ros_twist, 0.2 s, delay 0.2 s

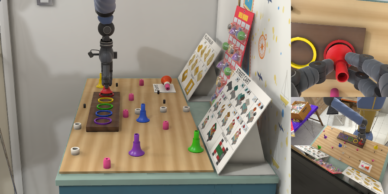R 679 -18 96, 0 5 -100, 21 98 5, 14, tips 0 -20 176, 15 18 178, -15 15 178. Base. Camera 315 -2031 695, 25 92 -31, 96 -26 1

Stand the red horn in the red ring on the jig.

twist: {linear: {x: -0.004, y: 0.001, z: -0.030}, angular: {x: 0.00, y: 0.00, z: 0.00}}
gripper: {position: 0.001}
thumb: {thumb_x: 0.000, thumb_y: 0.000, thumb_z: 0.000}
index: {index_x: 0.000, index_y: 0.000, index_z: 0.000}
middle: {middle_x: 0.000, middle_y: 0.000, middle_z: 0.000}
cmd_vel: {linear: {x: 0.000, y: 0.000}, angular: {z: 0.00}}
